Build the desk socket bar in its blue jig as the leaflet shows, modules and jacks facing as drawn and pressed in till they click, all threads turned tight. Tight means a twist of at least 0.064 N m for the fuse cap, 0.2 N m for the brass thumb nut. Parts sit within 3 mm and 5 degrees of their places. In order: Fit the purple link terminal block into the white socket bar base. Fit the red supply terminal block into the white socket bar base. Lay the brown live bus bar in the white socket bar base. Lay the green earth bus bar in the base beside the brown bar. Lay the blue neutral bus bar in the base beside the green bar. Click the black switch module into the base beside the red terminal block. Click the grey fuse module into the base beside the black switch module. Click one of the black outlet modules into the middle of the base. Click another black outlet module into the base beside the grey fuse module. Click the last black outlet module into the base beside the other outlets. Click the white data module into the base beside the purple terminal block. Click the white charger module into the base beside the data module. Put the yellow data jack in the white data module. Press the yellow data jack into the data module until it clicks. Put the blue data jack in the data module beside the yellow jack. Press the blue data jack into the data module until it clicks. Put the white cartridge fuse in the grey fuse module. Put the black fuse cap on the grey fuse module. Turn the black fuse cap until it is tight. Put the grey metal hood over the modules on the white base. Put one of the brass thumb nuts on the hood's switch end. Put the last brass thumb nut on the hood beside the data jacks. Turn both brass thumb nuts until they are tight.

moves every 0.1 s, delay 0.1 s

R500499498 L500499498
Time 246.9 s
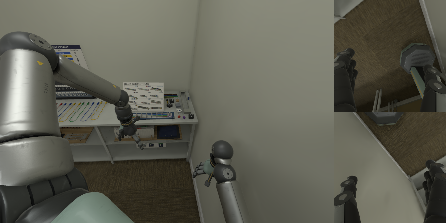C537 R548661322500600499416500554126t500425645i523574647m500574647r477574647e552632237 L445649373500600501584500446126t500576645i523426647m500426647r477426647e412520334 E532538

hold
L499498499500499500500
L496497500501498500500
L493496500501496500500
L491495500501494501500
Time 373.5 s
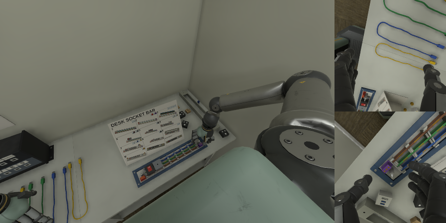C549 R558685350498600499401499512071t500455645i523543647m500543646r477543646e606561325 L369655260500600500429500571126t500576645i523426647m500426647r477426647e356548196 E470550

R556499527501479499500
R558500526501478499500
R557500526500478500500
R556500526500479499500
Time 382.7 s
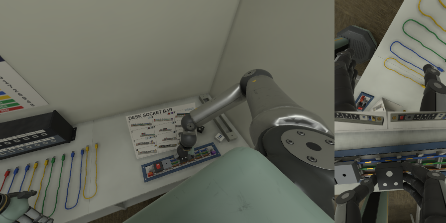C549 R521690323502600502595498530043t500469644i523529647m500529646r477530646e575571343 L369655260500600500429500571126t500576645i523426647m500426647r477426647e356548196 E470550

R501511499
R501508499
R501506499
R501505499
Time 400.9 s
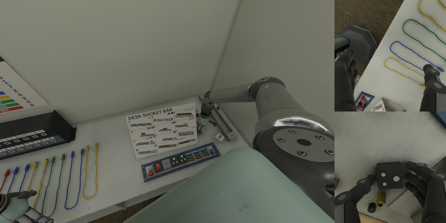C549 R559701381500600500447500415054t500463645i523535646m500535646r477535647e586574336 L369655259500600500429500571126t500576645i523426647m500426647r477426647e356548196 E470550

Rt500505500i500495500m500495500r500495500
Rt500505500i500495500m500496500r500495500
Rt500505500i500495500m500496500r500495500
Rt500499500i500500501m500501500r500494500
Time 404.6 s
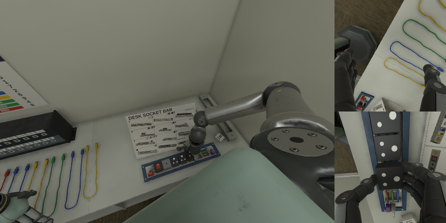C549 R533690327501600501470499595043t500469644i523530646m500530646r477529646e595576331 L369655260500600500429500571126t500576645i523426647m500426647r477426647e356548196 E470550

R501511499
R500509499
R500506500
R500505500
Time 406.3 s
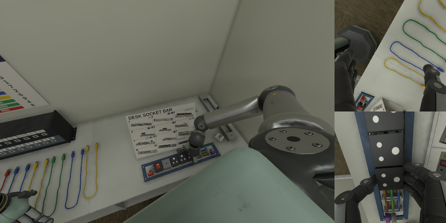C549 R533696328500600502470498595044t500468644i523530646m500530646r477530646e594578330 L369655260500600500429500571126t500576645i523426647m500426647r477426647e356548196 E470550

hold
R500497498t500500499i500501499m500501499r500501499
hold
Rt500496500i500505500m500505500r500505500
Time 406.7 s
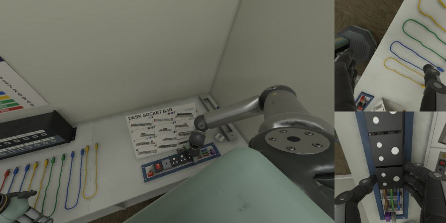C549 R533696327500600502470498595048t500466644i523532646m500532646r477532646e594578330 L369655260500600500429500571126t500576645i523426647m500426647r477426647e356548196 E470550

Rt500493500i500507500m500507500r500507500
Rt500494501i500506501m500506501
Ri500503501
R502500500t500499501r500501501
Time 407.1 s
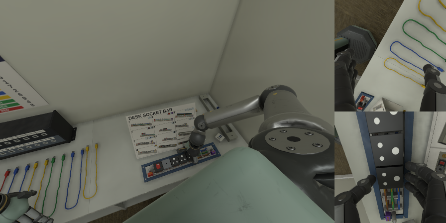C549 R533695327500600502470498595059t500461644i523538646m500538646r477537646e594578330 L369655260500600500429500571126t500576645i523426647m500426647r477426647e356548196 E470550

hold
hold
Rm500499500
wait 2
R501491499
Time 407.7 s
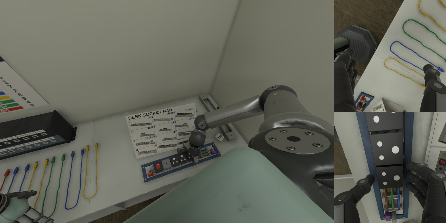C549 R534696327500600502470498595060t500461645i523538647m500538647r477538647e594578330 L369655260500600500429500571126t500576645i523426647m500426647r477426647e356548196 E470550

R501481499
R499472496
R498469493
R496477489
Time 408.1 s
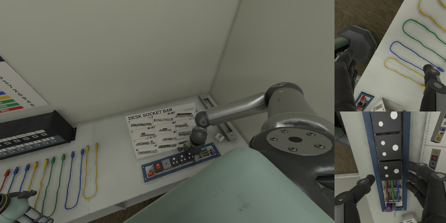C549 R533685326500600502470498595059t500461645i523538647m500538647r477538647e597573330 L369655260500600500429500571126t500576645i523426647m500426647r477426647e356548196 E470550

R495489485
R496497489
hold
hold
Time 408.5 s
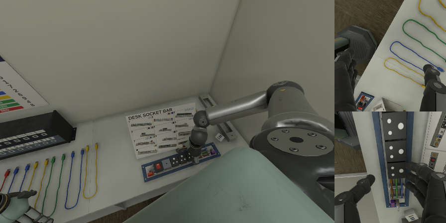C549 R531682322500600502470498595059t500461645i523538647m500538647r477538647e596574330 L369655260500600500429500571126t500576645i523426647m500426647r477426647e356548196 E470550

hold
B500500503
B501501512
B501502525
B502504539
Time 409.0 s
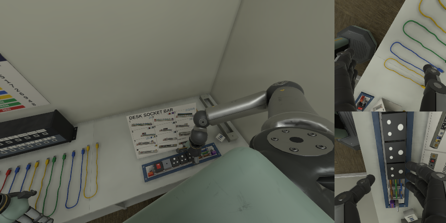C549 R531682322500600502470498595059t500461645i523538647m500538647r477538647e594574331 L369655260500600500429500571126t500576645i523426647m500426647r477426647e356548194 E470550

B502505550
B502506560
B503506567
B503507572
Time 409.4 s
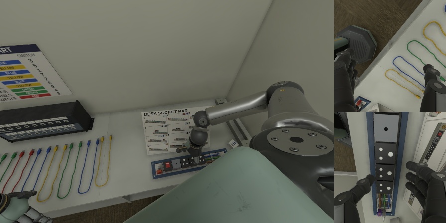C549 R531682322500600502470498595059t500461645i523538647m500538647r477538647e593574332 L369655260500600500429500571126t500576645i523426647m500426647r477426647e356548192 E470550

B503507574
B503507574
B503507573
B502507567
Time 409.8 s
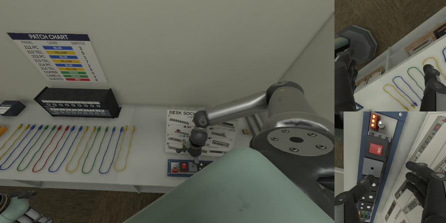C549 R531682322500600502470498595059t500461645i523538647m500538647r477538647e593574332 L369655260500600500429500571126t500576645i523426647m500426647r477426647e356548192 E470550

B502506560
R501499499 B502504550
B502503538
B501502526
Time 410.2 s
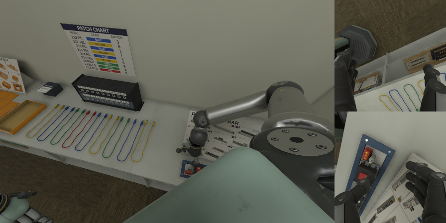C549 R532682322500600502470498595059t500461645i523538647m500538647r477538647e595574332 L370655260501600500429500571126t500576645i523426647m500426647r477426647e357548194 E470550

B501501513
hold
hold
hold
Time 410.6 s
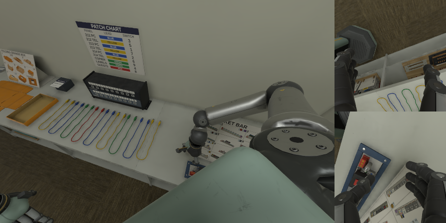C549 R531682322500600502470498595059t500461645i523538647m500538647r477538647e596574330 L369655260500600500429500571126t500576645i523426647m500426647r477426647e356548196 E470550

hold
hold
R500488500t500498500i500502500m500502500r500502500
R499477503t500494500i500506500m500506500r500506500
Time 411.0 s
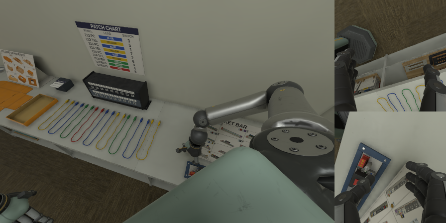C549 R531680322500600502470498595060t500461645i523538647m500538647r477538647e596573330 L369655260500600500429500571126t500576645i523426647m500426647r477426647e356548196 E470550

R491470515t500492500i500508500m500508500r500508500
R482469528500499500500
R478472541500498500500
R478476550500497499500
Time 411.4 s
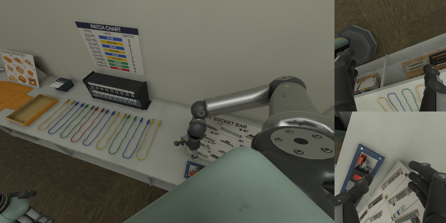C549 R526669331499600502469498595073t500454645i523545647m500545647r477545647e593569334 L369655260500600500429500571126t500576645i523426647m500426647r477426647e356548196 E470550

R483485556499495499500e479493515
R490493559499494500500e482494512
R495498561500493500500e481496511
R497500561500493500500
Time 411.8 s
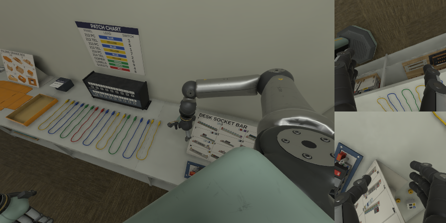C549 R520664356500600500462500592075t500453645i523546647m500546647r477546647e585566339 L370655260500600500429500571126t500576645i523426647m500426647r477426647e356548196 E470550

R501502560500493500500
R507504559500493500500
R520509553501494500500
R535515542501496500500
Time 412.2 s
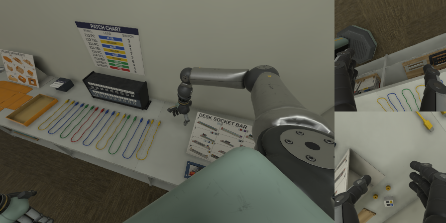C549 R523666385500600499451501587075t500453645i523546647m500546647r477546647e577567343 L370655259500600500429500571126t500576645i523426647m500426647r477426647e356548195 E470550

R549519528501498500500
R556521517e514502494
R559522511
R558522509
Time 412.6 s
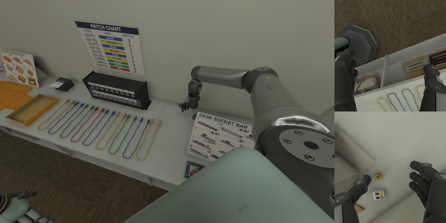C549 R543674394500600500450500586075t500453645i523546647m500546647r477546647e582568340 L370655259500600500429500571126t500576645i523426647m500426647r477426647e356548195 E470550

R557523507
R555522508
R555521508
R550519506
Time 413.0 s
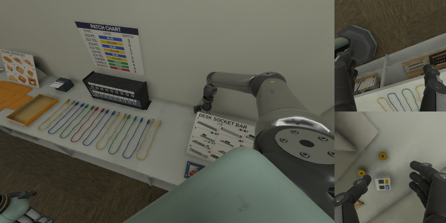C549 R570686398500600500450500586075t500453645i523546647m500546647r477546647e585572337 L369655259500600500429500571126t500576645i523426647m500426647r477426647e356548196 E470550

R536519503
R519517502
R507509500
hold
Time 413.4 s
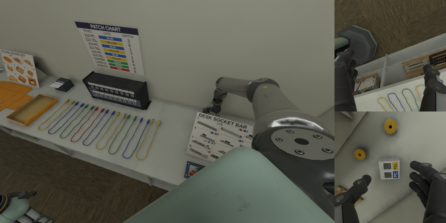C549 R581693399500600500450500586075t500453645i523546647m500546647r477546647e581577337 L369655259500600500429500571126t500576645i523426647m500426647r477426647e356548196 E470550

hold
R500499499
R500499499
R500500499t500502500i500499500m500498500r500499500
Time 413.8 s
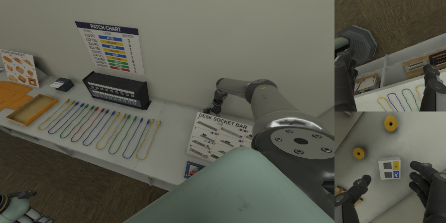C549 R581693399500600500450500586075t500453645i523546647m500546647r477546647e582577337 L369655259500600500429500571126t500576645i523426647m500426647r477426647e356548196 E470550

R500505498500501501500t500505500i500495500m500495500r500496500
R499510498500502501500
R499512498t500505500i500495500m500495500r500496500
R499512499t500505500i500495500m500495500r500495500
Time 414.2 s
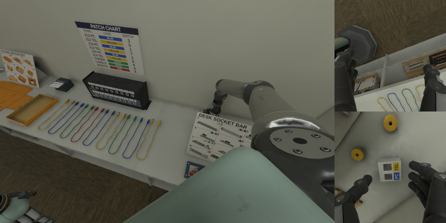C549 R581696399499600500451500587067t500457645i523542647m500542647r477543647e579581338 L369655259500600500429500571126t500576645i523426647m500426647r477426647e356548196 E470550

R500511499t500505500i500495500m500495500
R500509498t500505500i500495500m500495500r500495500
R500505498t500505500i500495500m500495500r500495500
Rt500505500i500495500m500495500r500495500
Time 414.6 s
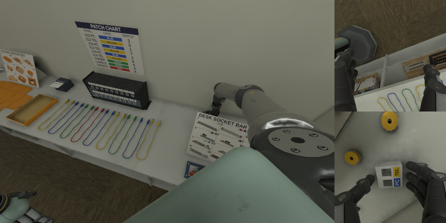C549 R581701399499600500451500587057t500461645i523537647m500537647r477538647e574584338 L369655259500600500429500571126t500576645i523426647m500426647r477426647e356548196 E470550

Rt500505500i500495500m500495500r500495500
Rt500505500i500495500m500495500r500494500
Rt500505500i500495500m500495500r500494500
Rt500505500i500494500m500495500r500494500
